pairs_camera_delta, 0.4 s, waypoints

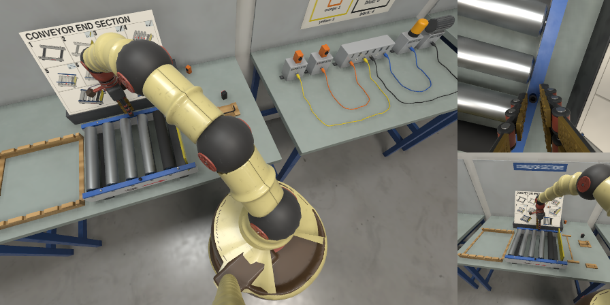R -450 -188 972, 0 44 90, -57 -74 36, 19. Base. Camera 905, 1 -44 -90

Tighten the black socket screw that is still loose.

position x=+1 y=+0 z=+1 rotation rx=+0.3 ry=-23.4 rz=-47.9 | base forward=+0 left=+0 turn_left=+0.0
